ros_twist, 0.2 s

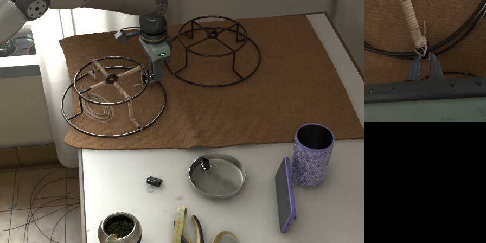R 605 339 41, 0 0 -100, -28 96 0, 15. Camera 542 -939 1090, 7 72 -69, 99 -11 -1

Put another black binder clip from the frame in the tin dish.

twist: {linear: {x: 0.075, y: 0.021, z: 0.014}, angular: {x: 0.00, y: 0.00, z: 0.00}}
gripper: {position: 0.000}
